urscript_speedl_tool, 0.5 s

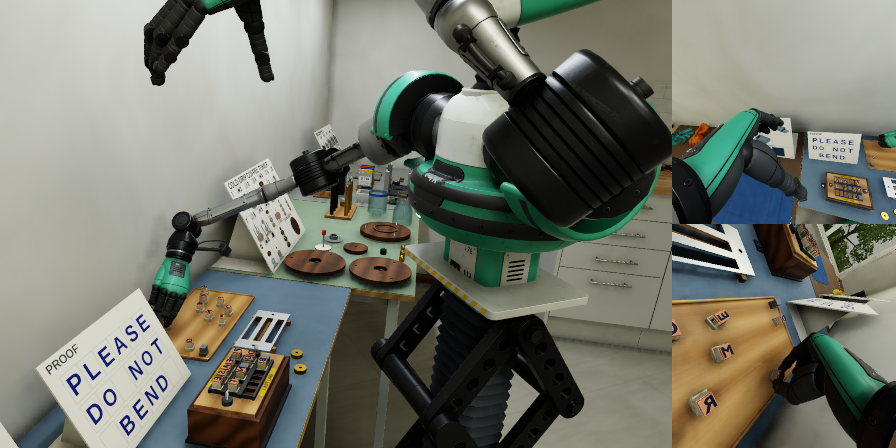R -351 582 1021, -32 94 -10, 29 0 -96, 4, tips 15 32 124, 16 58 125, 6 44 73, -10 40 64, -21 39 58. L -134 16 582, -12 94 33, 94 0 34, 96, tips 15 12 123, 21 -106 124, 4 -106 125, -13 -107 122, -28 -104 102. Base. Camera 611, 2 31 95, 100 -6 0

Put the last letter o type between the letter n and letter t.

speedl(in_tool([-0.019, 0.027, -0.085, 0.02, 0.01, 0.25]), a=5) # right
rq_move(255) # right
set_thumb([0.000, 0.002, -0.001]) # right
set_index([0.001, -0.003, 0.000]) # right
set_middle([0.000, 0.001, -0.009]) # right
set_ring([0.000, 0.000, -0.008]) # right
set_little([0.002, 0.002, -0.006]) # right
speedl(in_tool([0.000, 0.000, 0.000, 0.00, 0.00, 0.00]), a=5) # left
rq_move(0) # left
set_thumb([0.000, 0.000, 0.000]) # left
set_index([0.000, 0.000, 0.000]) # left
set_middle([0.000, 0.000, 0.000]) # left
set_ring([0.000, 0.000, 0.000]) # left
set_little([0.000, 0.000, 0.000]) # left
set_base([0.000, 0.000, 0.000])
